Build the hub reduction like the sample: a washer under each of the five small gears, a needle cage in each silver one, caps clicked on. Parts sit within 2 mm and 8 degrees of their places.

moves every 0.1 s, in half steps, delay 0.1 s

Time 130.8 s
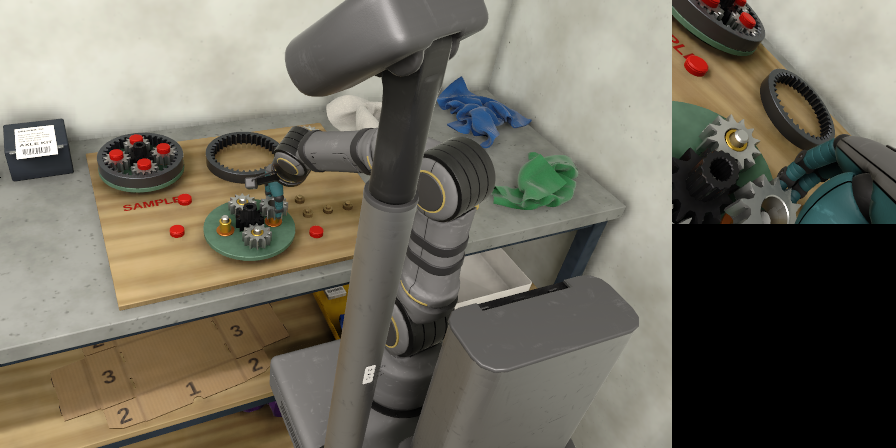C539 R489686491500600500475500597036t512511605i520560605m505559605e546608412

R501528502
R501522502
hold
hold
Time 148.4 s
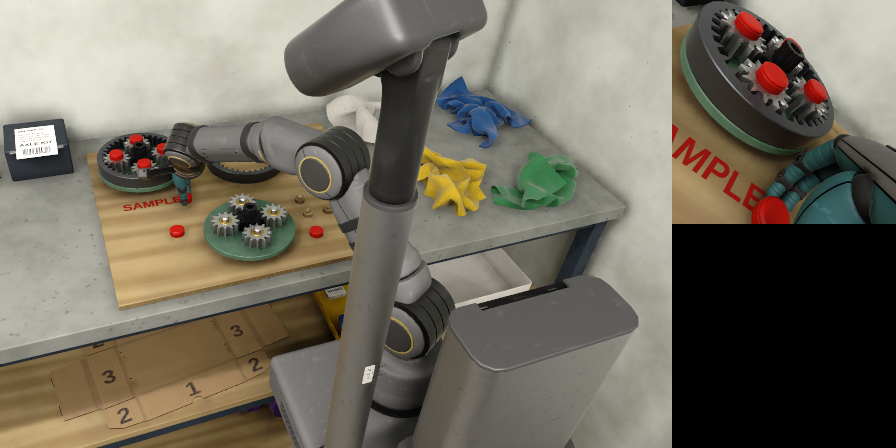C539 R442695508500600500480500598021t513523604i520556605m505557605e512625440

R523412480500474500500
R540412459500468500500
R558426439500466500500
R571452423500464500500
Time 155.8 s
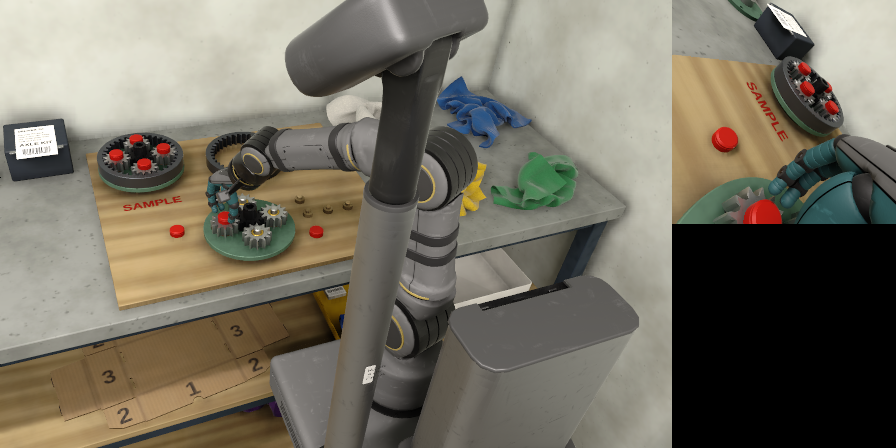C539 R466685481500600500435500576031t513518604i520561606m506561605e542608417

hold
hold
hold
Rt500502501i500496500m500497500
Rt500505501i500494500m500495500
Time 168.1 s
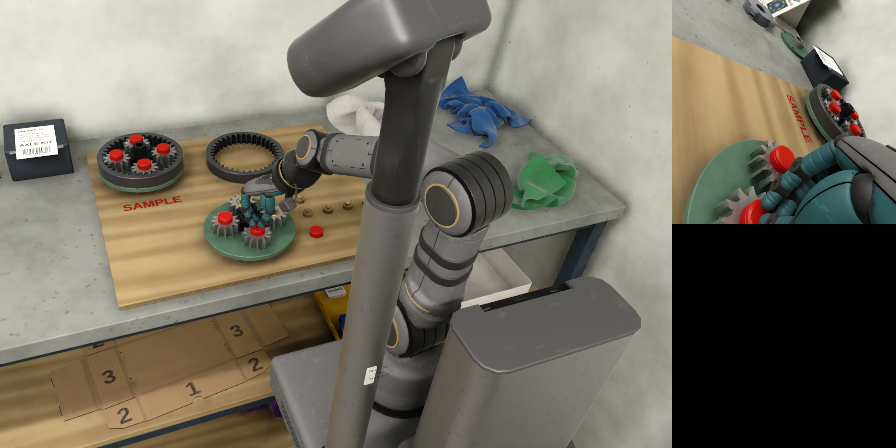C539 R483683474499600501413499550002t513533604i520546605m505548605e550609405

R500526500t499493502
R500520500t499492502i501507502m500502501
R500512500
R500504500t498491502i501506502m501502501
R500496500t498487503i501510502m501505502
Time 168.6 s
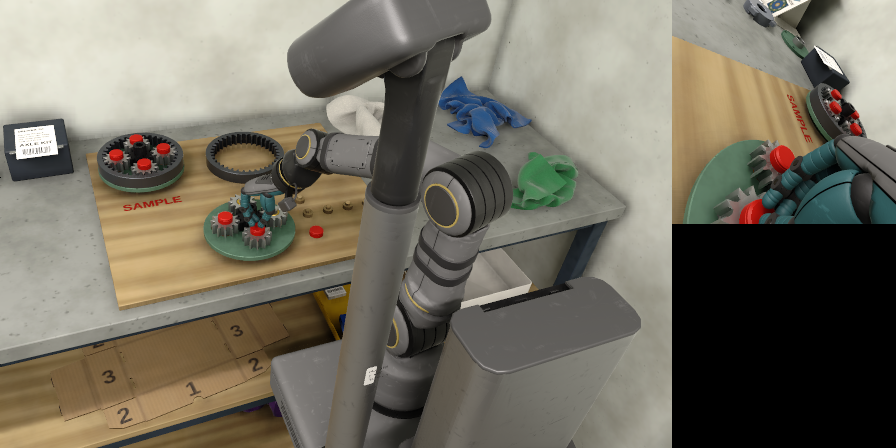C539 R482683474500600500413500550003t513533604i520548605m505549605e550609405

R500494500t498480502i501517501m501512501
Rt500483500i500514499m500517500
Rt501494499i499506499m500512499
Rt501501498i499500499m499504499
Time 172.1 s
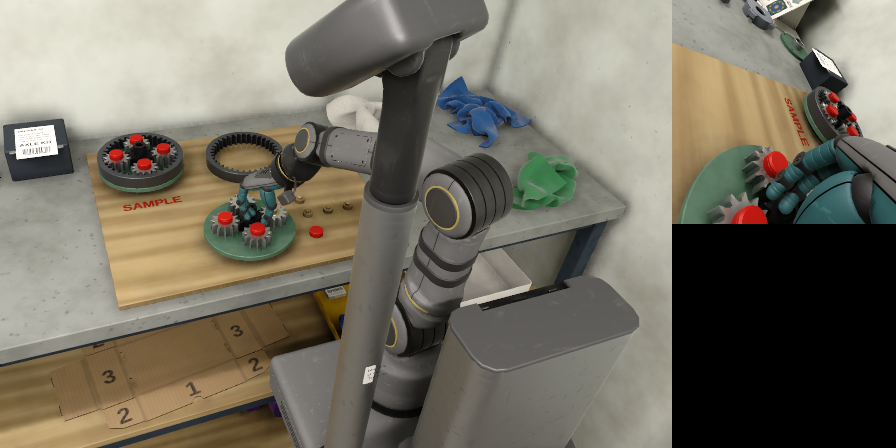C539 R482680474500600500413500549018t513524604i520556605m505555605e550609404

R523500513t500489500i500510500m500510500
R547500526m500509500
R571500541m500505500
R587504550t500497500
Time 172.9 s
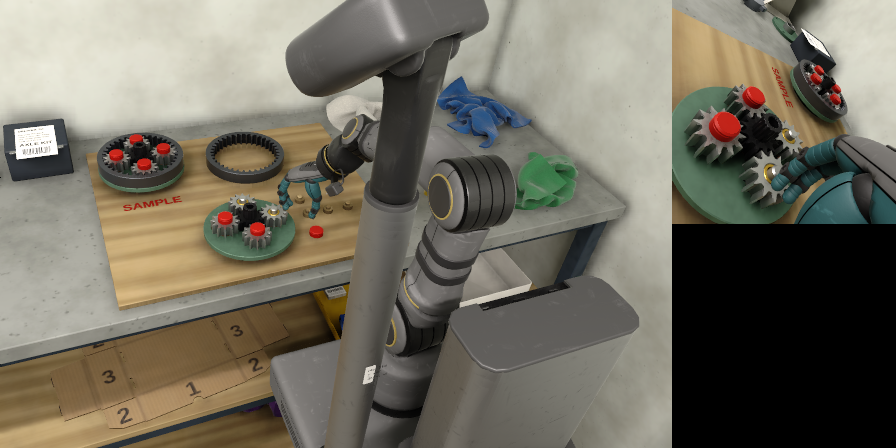C539 R505683487500600500413500549040t513513605i520566605m505565605e551609407

R540550524
R519540511
hold
hold
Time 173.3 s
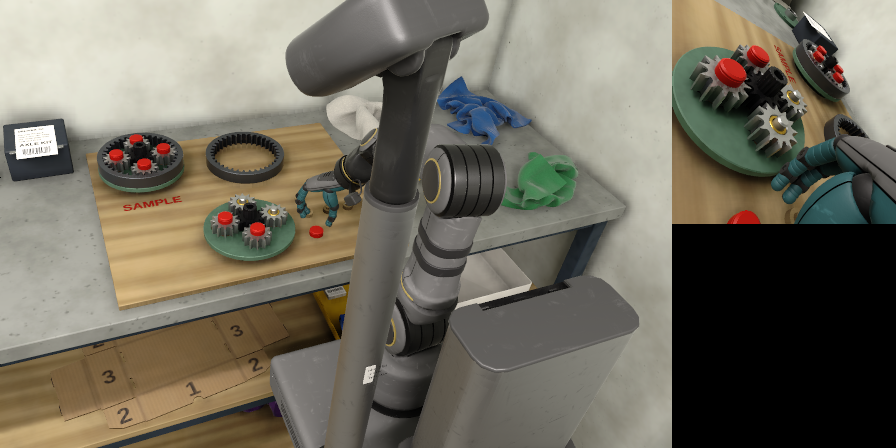C539 R510690489500600500413500549040t513513605i520566605m505565605e550608411

hold
hold
R501516502
R500532500
R500540500
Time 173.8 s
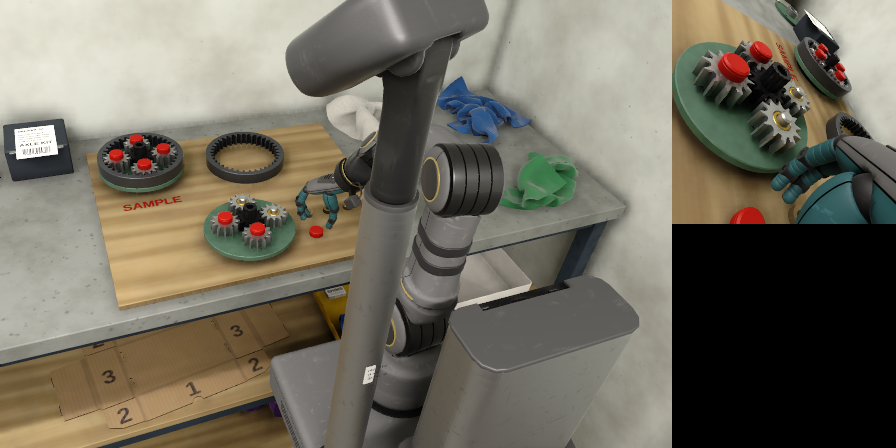C539 R510693489500600500413500549040t513513605i520566605m505565605e550608412

R500534500
R501522502
hold
hold
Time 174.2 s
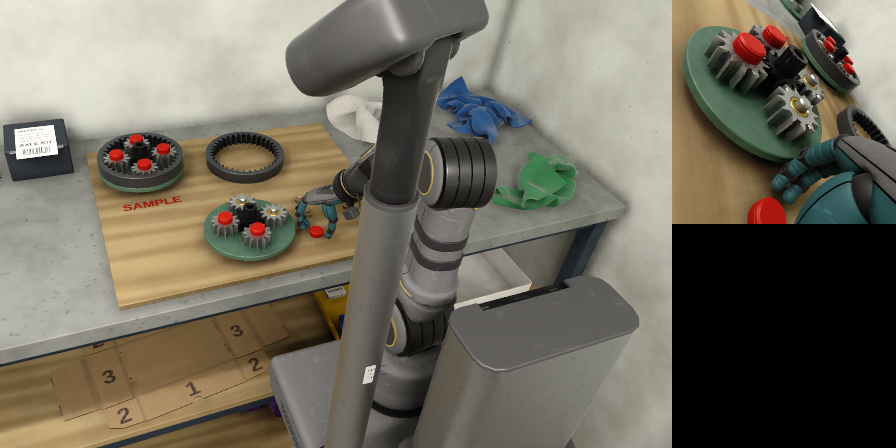C539 R510697489500600500413500549040t513513605i520566605m505565605e549608415

Rt500504500i500497500m500497500
Rt500506500i500495500m500495500
Rt500506500m500495500
Rt500505500i500495500m500495500
Rt500505500i500495500m500495500
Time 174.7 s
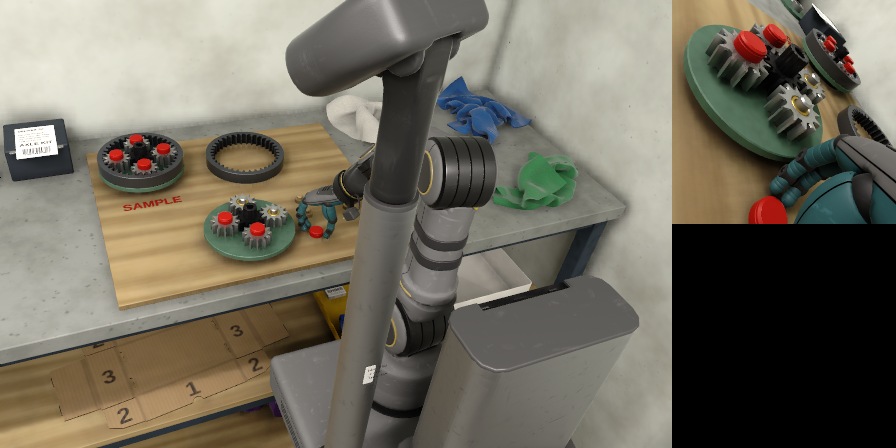C539 R510698489500600500413500549030t513518605i520561605m505561605e549608415

Rt500505500m500495500
Rt500505500i500495500m500495500
Rt500501500i500499500m500499500
Rt500507498i500498499m500498498
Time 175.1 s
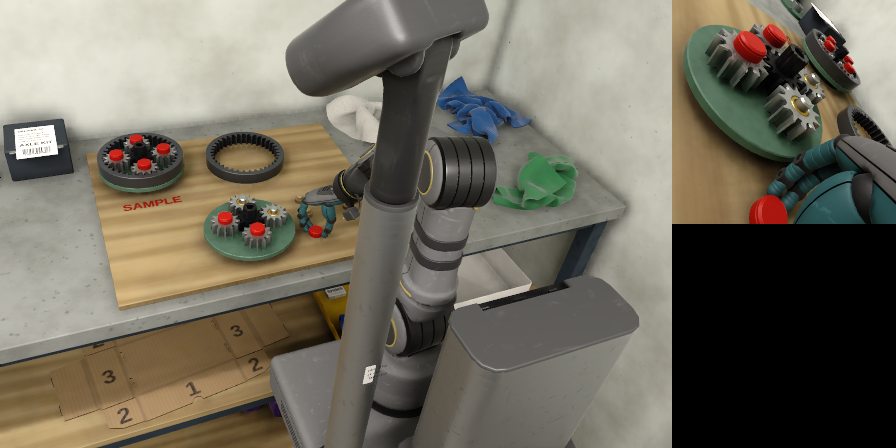C539 R510697489500600500413500549024t513521605i520557605m505557606e549608415

Rt501513496i499496498m500495497
Rt501516495i499493498m500493497
hold
hold
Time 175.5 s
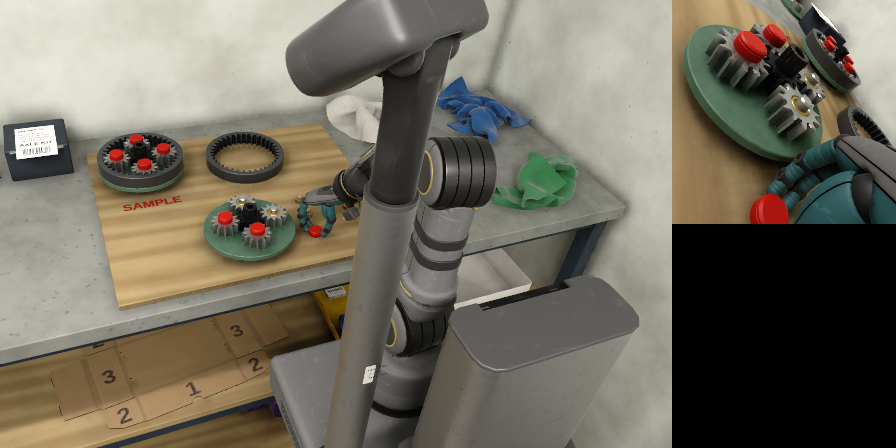C539 R510697489500600500413500549021t513523604i520557605m505557605e549608415

R500482500
R498464501i499492498
R494434502
R484418501
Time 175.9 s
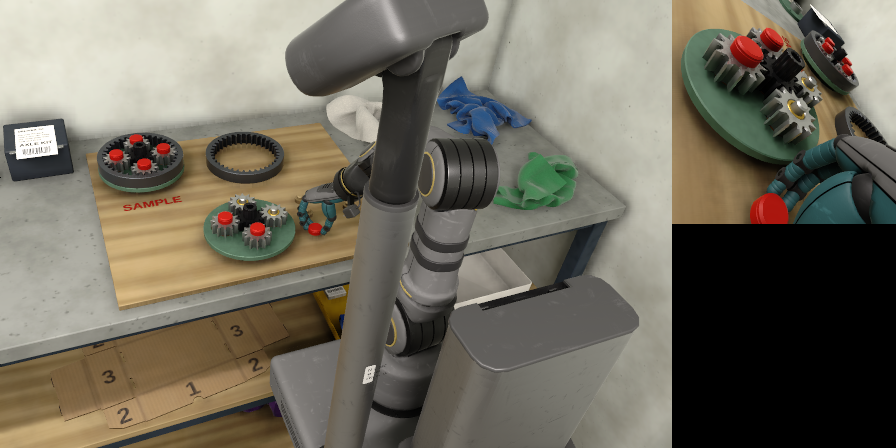C539 R510694489500600500413500549021t513523604i520557605m505557605e550608412

R461412502
R437422504
R414450505
R407478505
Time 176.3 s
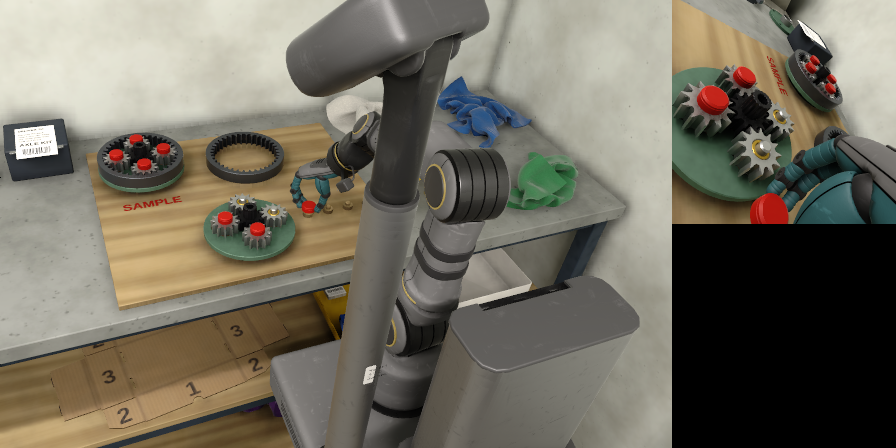C539 R503680490500600500413500549021t513523604i521557605m505557605e550608409

R420502503
R443512502
R469510501
R488506501
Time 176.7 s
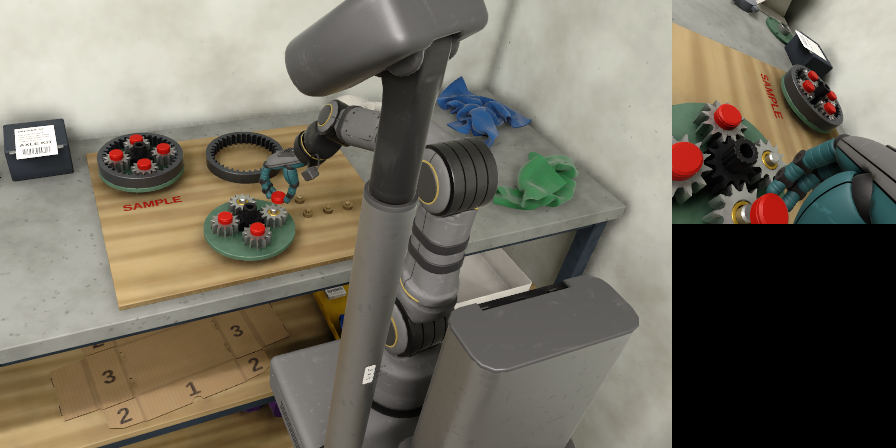C539 R490679490501600500413501549021t513523604i521557605m505557605e547608413

hold
hold
hold
R504510499
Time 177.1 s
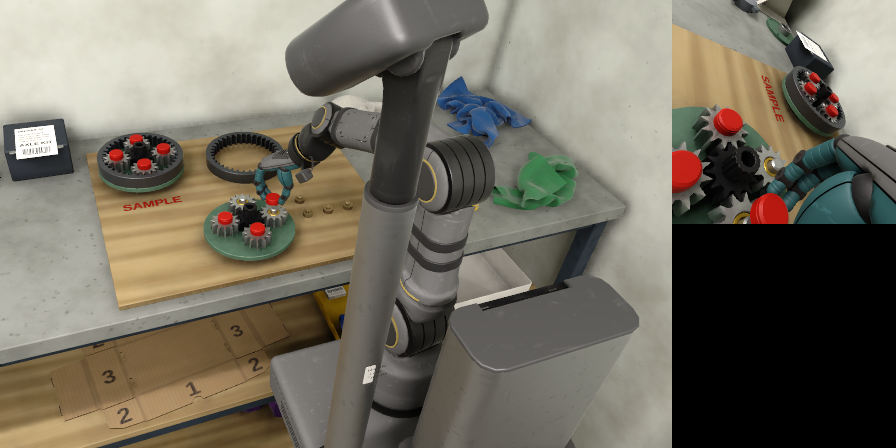C539 R489680490500600500413500549021t513523604i521557605m505557605e547608414

R506520498
R506524498
R504520499
R503516501
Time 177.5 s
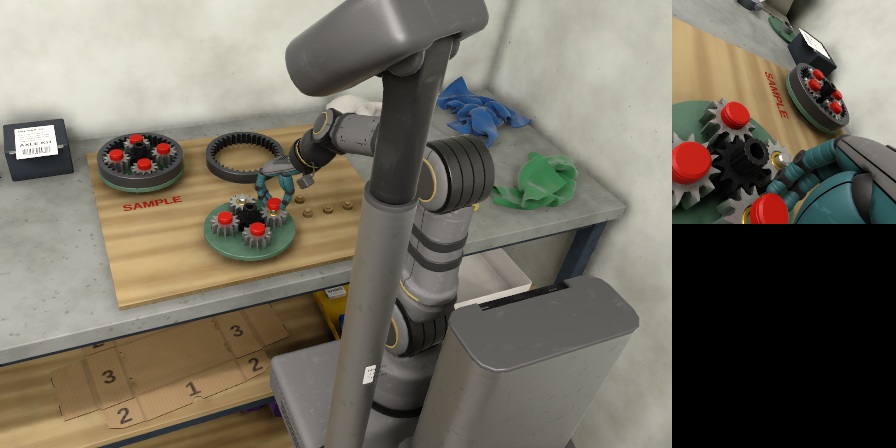C539 R489683490500600500413500549021t513523604i521557605m505557605e547608414

R501514502
R501510502
hold
hold
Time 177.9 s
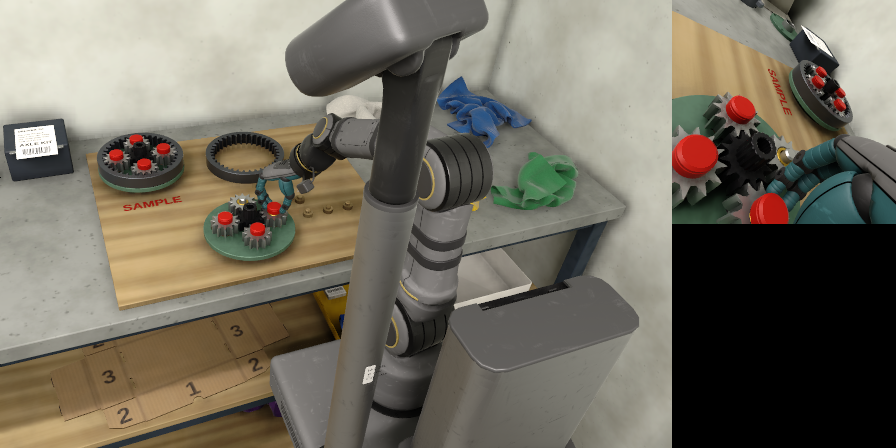C539 R490685490500600500413500549021t513523604i521557605m505557605e546608415

hold
Rt501510498i499494499m500494499
Rt500503500i499498500m500498500
Rt500499500i500501500m500501500
Rt500499500i500501500
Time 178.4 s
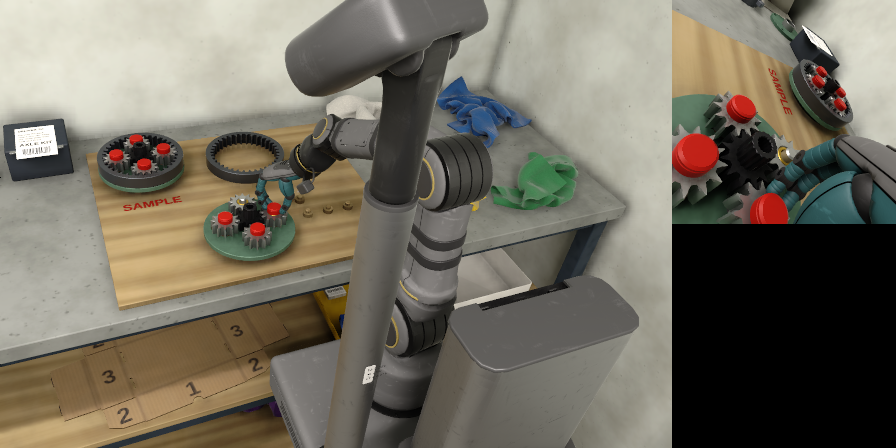C539 R490685490500600500413500549022t513523604i521558605m506557605e546608415

Rt500498499i500502499m500502499
Ri500502500
Rt500499500
hold
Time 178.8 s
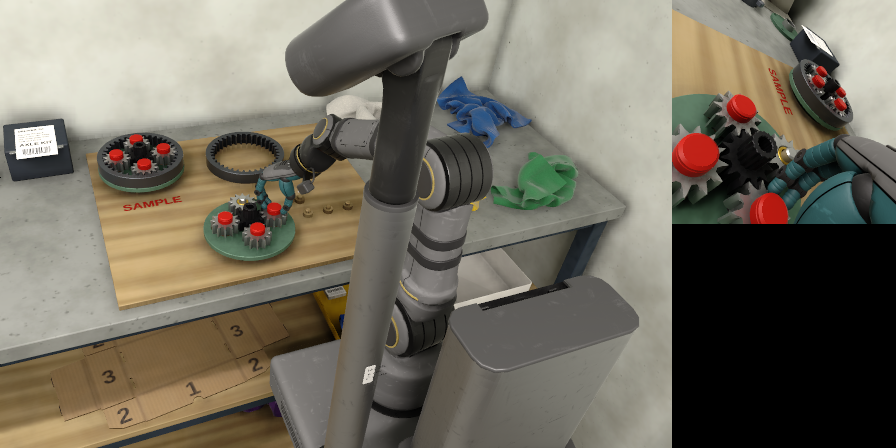C539 R490685490500600500413500549027t513521604i521560605m506560605e546608415

R499498503t500499500i500499500
R498486504t500498500i500499500
R495476503t500502500i499497500m500499501
R497476502t500508501i499492500m500493501
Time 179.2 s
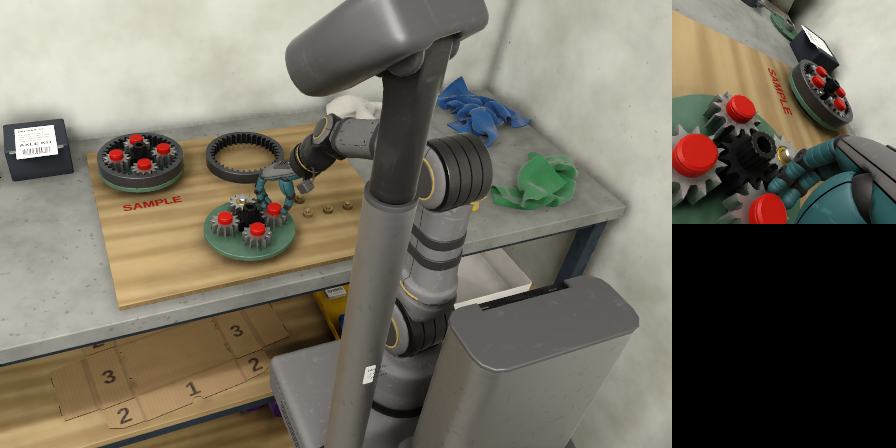C539 R489684490500600500413500549028t513519604i521560605m506560605e547608415

Rt500504500i500495500m500496500
Rt500505499i500497499
Rt500502500i500498500m500498500
Rt500503500i500496500m500496500
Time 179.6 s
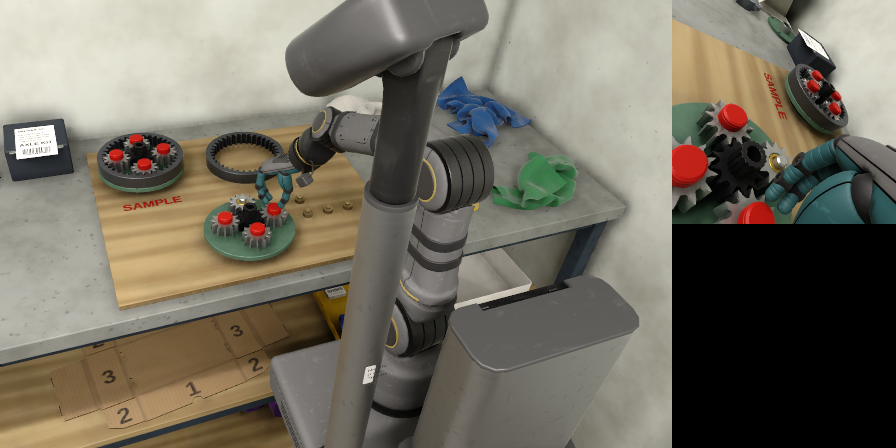C539 R489682490500600500413500549017t513525604i520554605m506555605e547608414

hold
Rt500502500
Rt500506498i499498499m500497499
Rt500501500i500498500m500498500
Rt500502500i500499500m500499500
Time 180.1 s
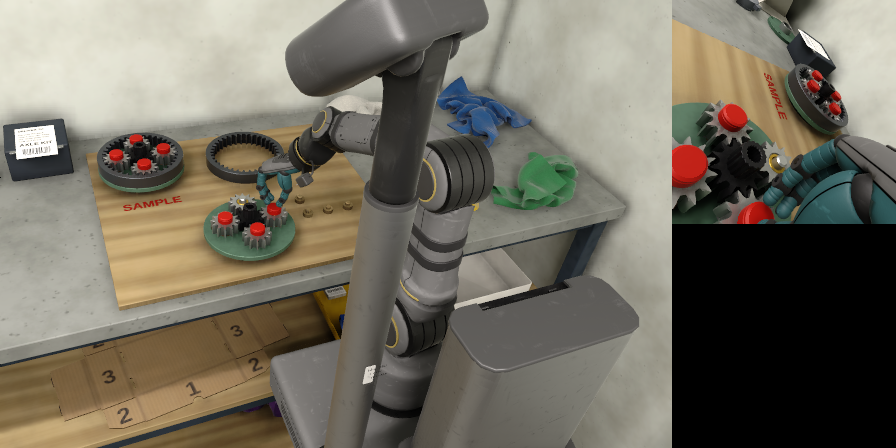C539 R489682490500600500413500549007t513530604i520549605m506550605e547608414

Rt501506498i500497499m500497499
Rt500500501i500500501m500499500
Rt500502500i500499500m500499500
R501502502t500506498i499497499m500497499
R501506502t500498501i500501500m500501501
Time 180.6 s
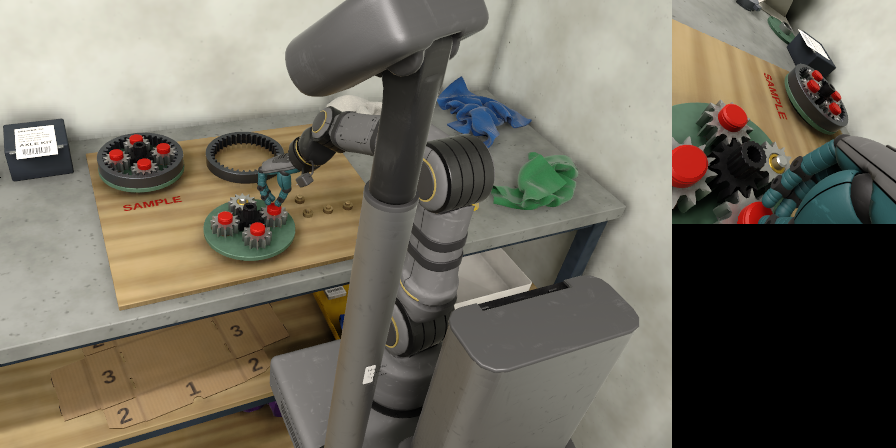C539 R489682490500600500413500549002t513533603i520548605m506548604e547608414

R501512502m500501501
R501516502i501502501
R500518500
R500522500t499496501i500502501
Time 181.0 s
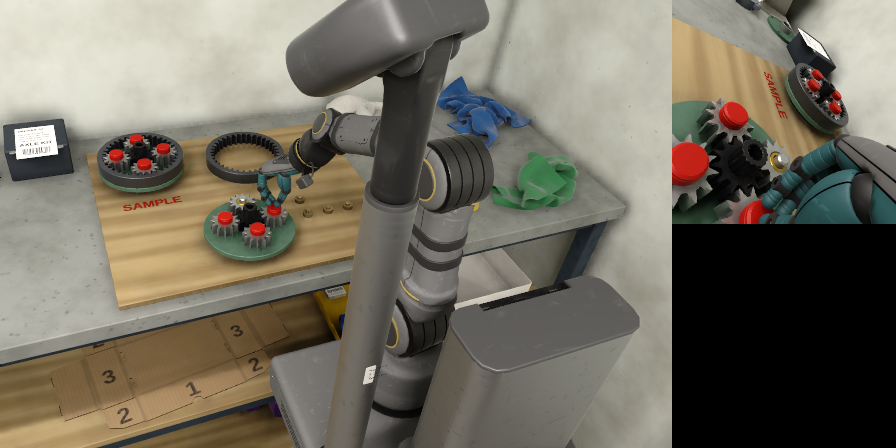C539 R489683490500600501413499550003t513532604i520548605m506548605e547608415

R500526500i500502501
R500526500t499495501m500501501
R500528500t499494501
Ri501503501m500502501
Rt499494502
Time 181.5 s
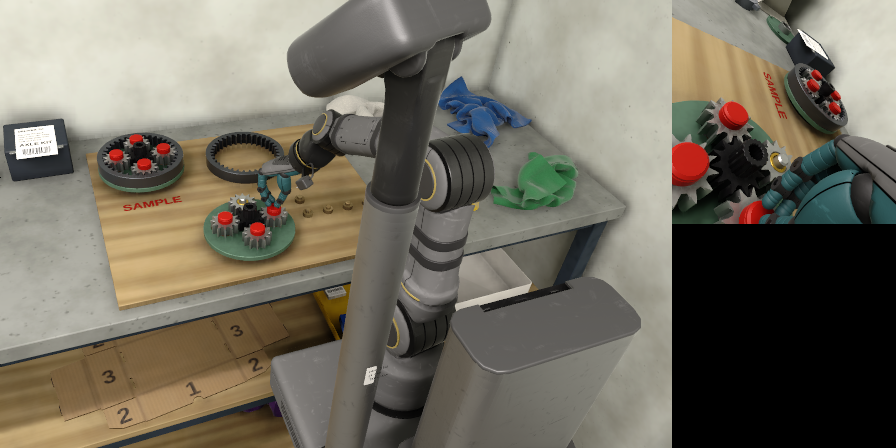C539 R489683490499600501413499550003t513532603i520547605m505548605e546608415

R502520499t499493502i501504501
R502512499m500503501
R502504499t499492502i501505501
R502496499t499488502i501508501m500506501
R502494499t499481502i501515501m500513501
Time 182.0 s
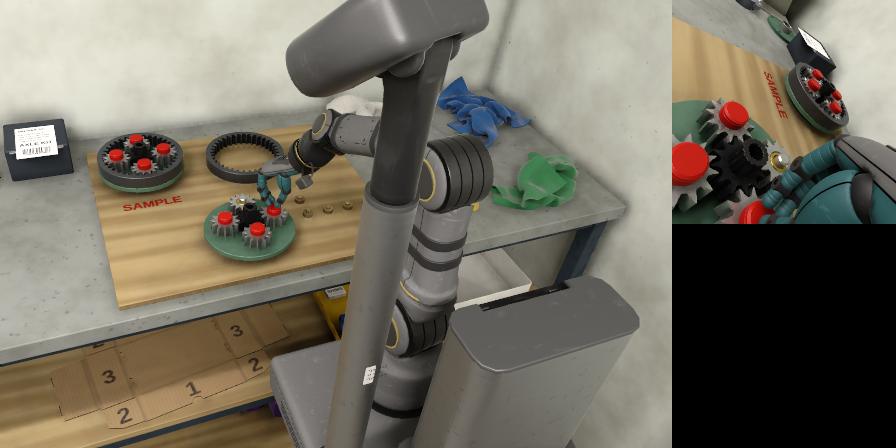C539 R489683490500600500413500549008t513529604i520551606m505550605e547608414

Rt500479500i500511500m499517500
Rt500492499i499506499m500510499
Rt500500499m500502499
Rt500505500
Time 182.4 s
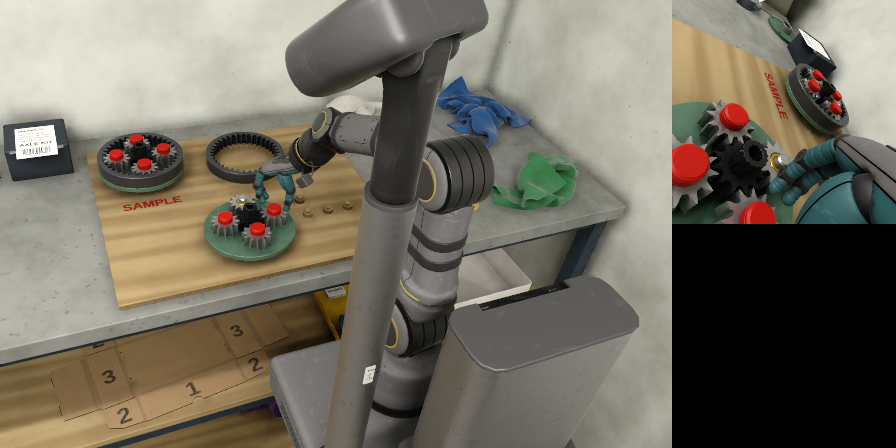C539 R489682490500600500413500549036t512514605i520561605m505564605e547608414

hold
R499508503
R499516503
R499520503
R499516503
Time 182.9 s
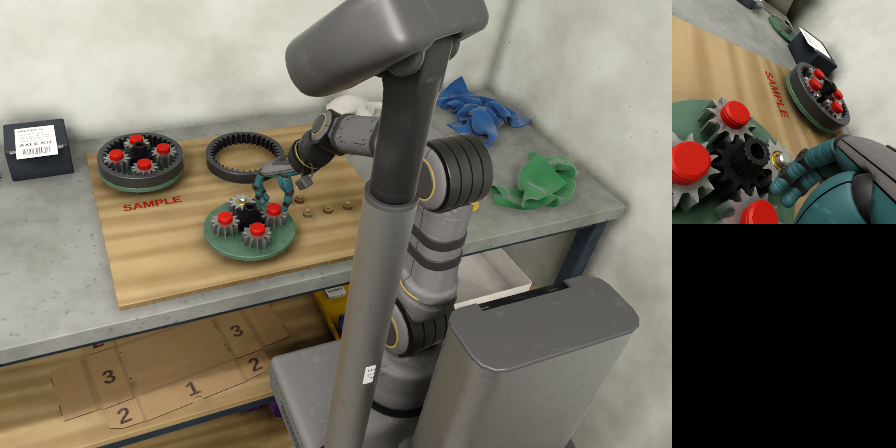C539 R489684490500600500413500549031t512518605i520561605m505562605e546608415

hold
hold
R500502500
hold
hold
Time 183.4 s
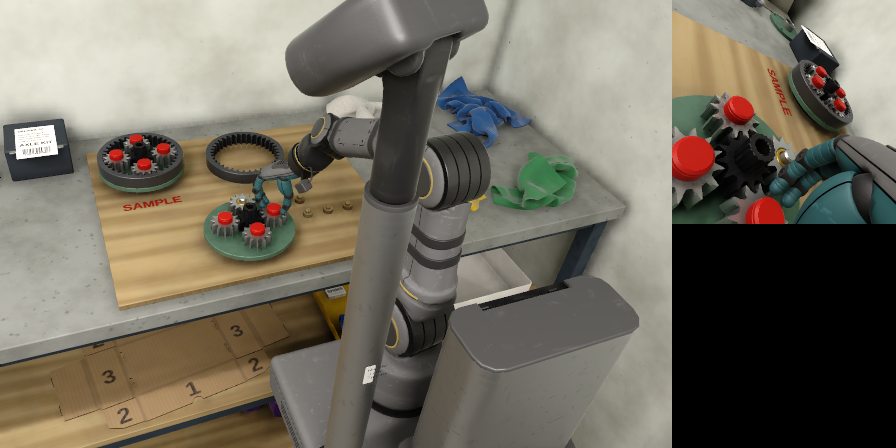C539 R489685490500600500413500549031t512518605i520561605m505562605e546608416

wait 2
Rt500506499i500497500m500496500
R501498502
Rt500501500i500497501m500496501
Ri500497501m500496501
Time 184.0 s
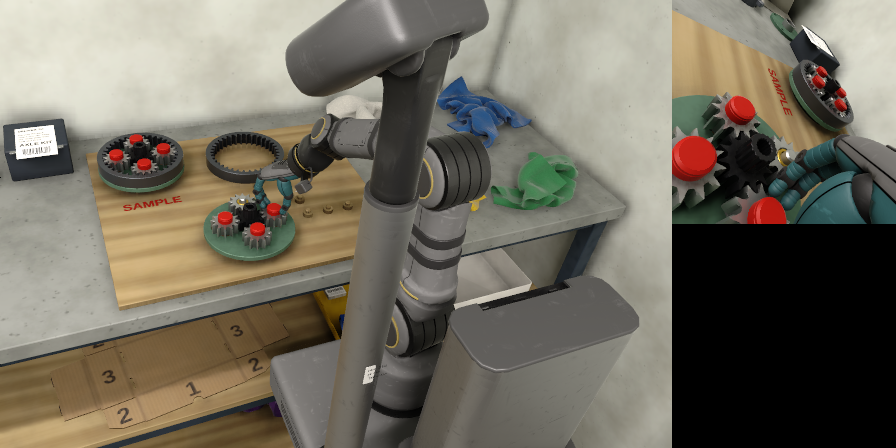C539 R489685490500600500413500549026t512519605i520558605m505558605e546608416

Ri500496500m500497500
Rt501504499i500500499m500500499
hold
Rt501506499i500500499m500499500
Ri500499500
R499496503m500498500
R499492503
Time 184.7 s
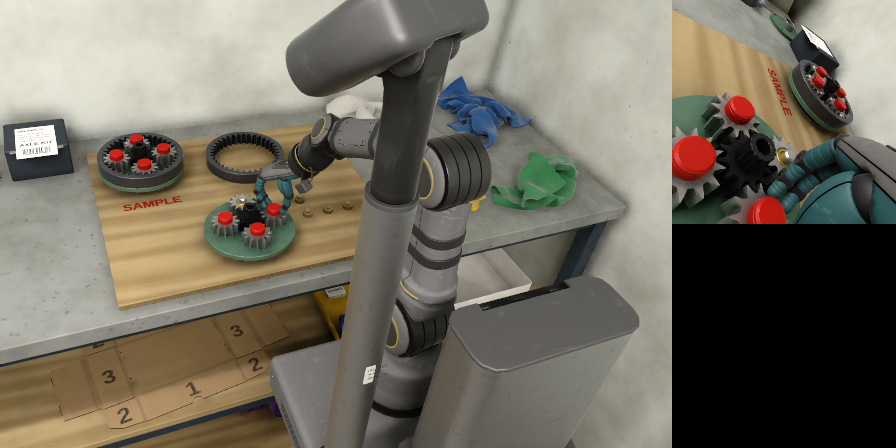C539 R489685490500600500413500549023t513520605i520557605m505556605e546608415

R499490503
R500486500
R500486500
R500482500
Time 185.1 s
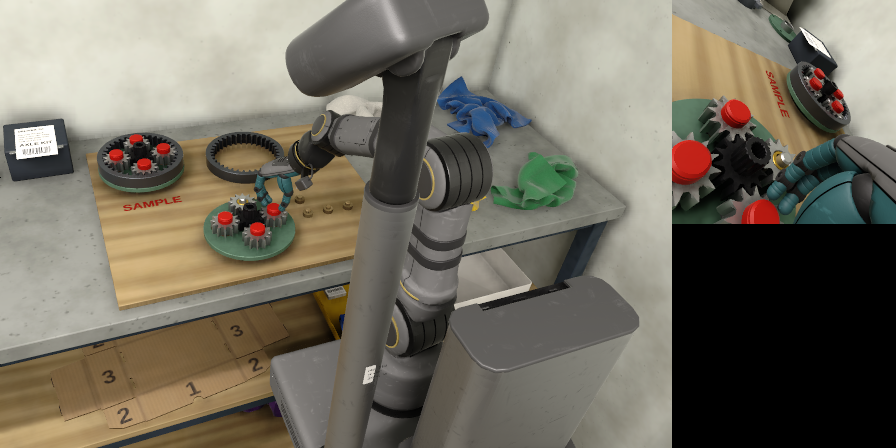C539 R489683490500600500413500549019t513523604i520556605m505555605e546608415

R501478502
R501480502
Rt499498500i500501500
Rt499500500
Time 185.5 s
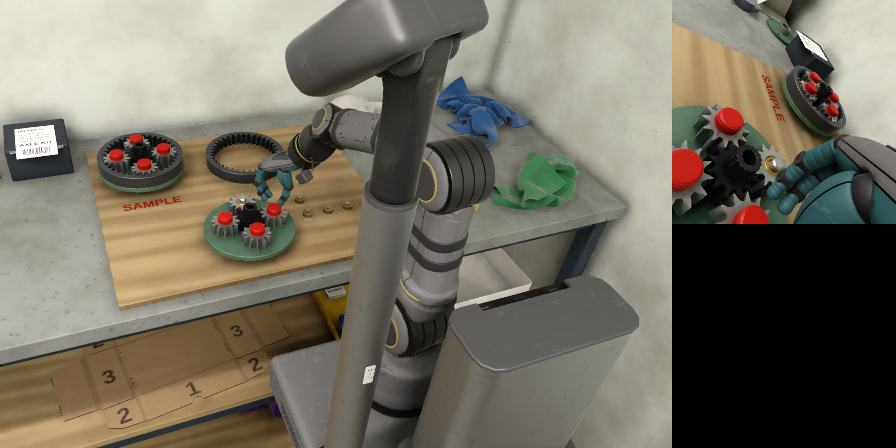C539 R489680490500600500413500549019t513524604i520556605m505555605e547608414

hold
Rt500501500
hold
R509498503t500499500
R529498507t500495500i500504500m500505500
R557500512t500491501i500507501m500509501
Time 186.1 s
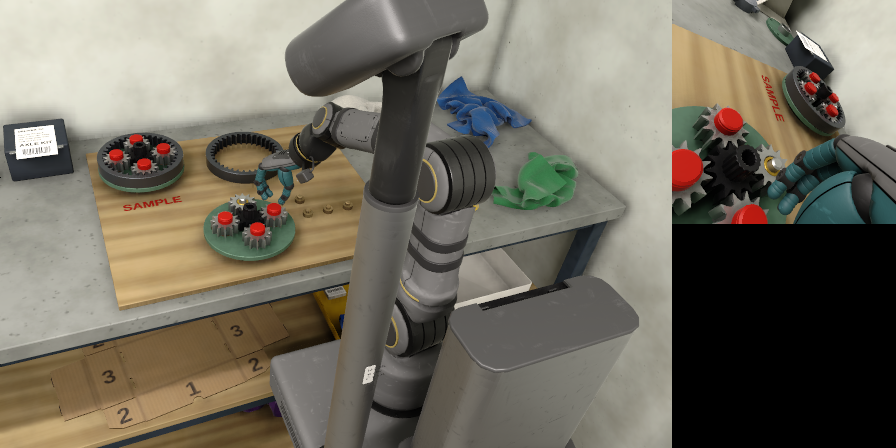C539 R490680490500600500413500549021t513523604i520558605m505555605e547608413

R584500518t500490500i500508500m500510500
R606500520t500493500i500505500m500507500
R618498524t500496500
R622500524
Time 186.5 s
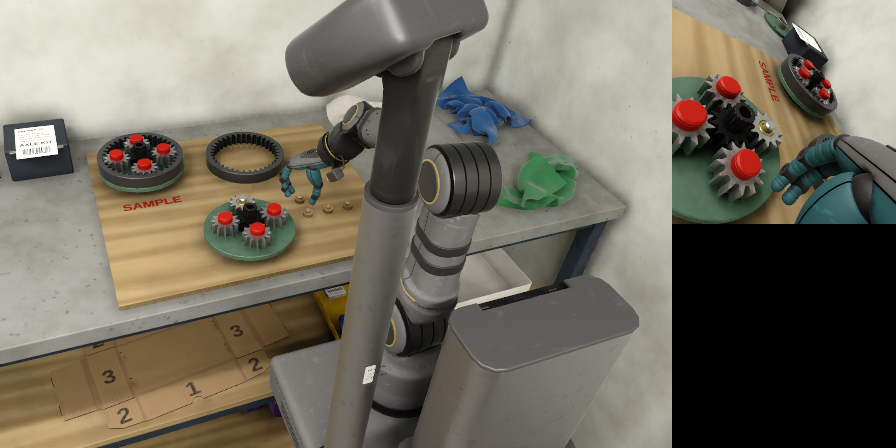C539 R507680493500600500413500549038t513514604i520565605m505565605e550608411

R625500524
R622504524
R619510523
R611522522
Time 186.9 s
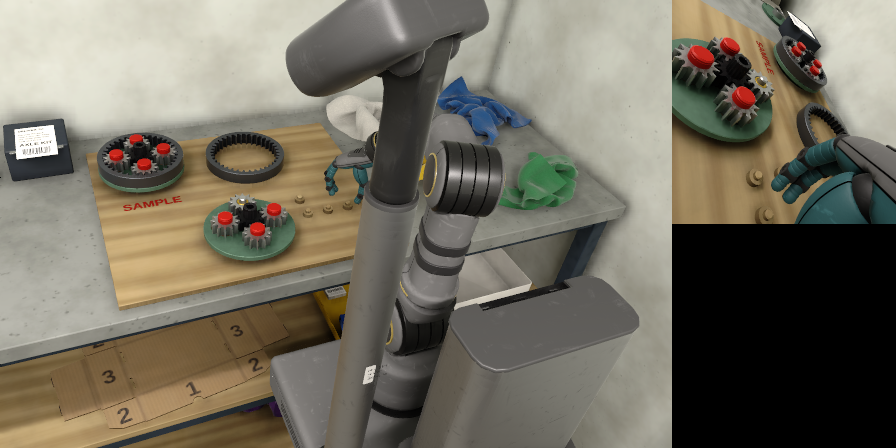C539 R528680497500600500413500549040t513513604i520565605m505566605e550608413

R597536519
R575546515
R548550511
R523540506
